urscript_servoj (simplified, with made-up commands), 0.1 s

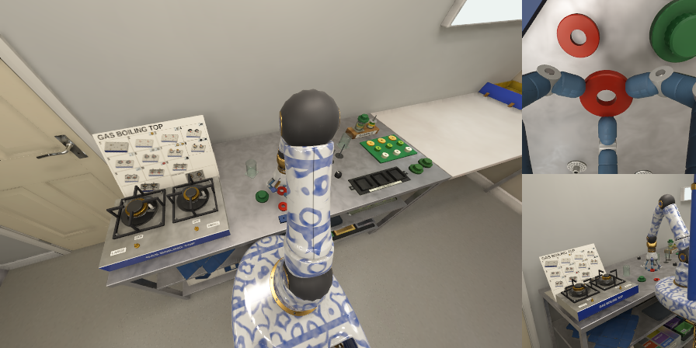R joints 5 24 -13 124 10 33 -36, 417 -101 927, 0 0 -100, 98 19 0, 40, tips 0 -31 133, 24 10 132, -24 12 133. Torso joints 577. Base. Camera 14 128 1596, 61 -19 -77, -31 -95 0
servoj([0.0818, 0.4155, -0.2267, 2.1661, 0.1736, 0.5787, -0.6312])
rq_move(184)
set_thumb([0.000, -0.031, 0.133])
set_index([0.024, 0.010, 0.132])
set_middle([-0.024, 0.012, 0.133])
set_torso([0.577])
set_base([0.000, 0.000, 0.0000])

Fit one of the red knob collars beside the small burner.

servoj([0.0855, 0.4161, -0.2268, 2.1652, 0.1743, 0.5791, -0.6351])
rq_move(210)
set_thumb([0.000, -0.023, 0.129])
set_index([0.017, 0.007, 0.129])
set_middle([-0.017, 0.006, 0.128])
set_base([0.002, 0.029, -0.0017])
